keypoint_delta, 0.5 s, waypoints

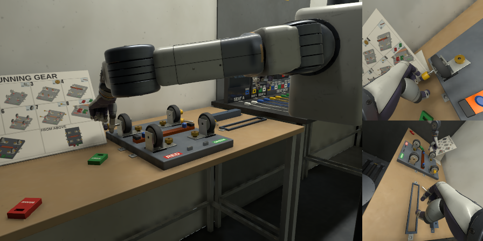R 353 172 1207, 0 100 0, -95 0 -32, 15, tips 15 25 124, 15 68 125, 7 43 74, -10 40 66, -21 39 60. L -259 266 936, -1 100 0, 62 0 -78, 17, tips 15 -24 125, 14 -70 126, 6 -43 73, -10 -41 64, -22 -39 58. Base. Camera 1164, -1 25 97, 100 2 0

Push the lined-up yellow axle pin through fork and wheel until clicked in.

R499500500497501500505501502t500500501i500500500m500500500r500500500l500500499 L525500521504501497498501504t500500500i500501500m500500501r500501502l501500500 B500500501
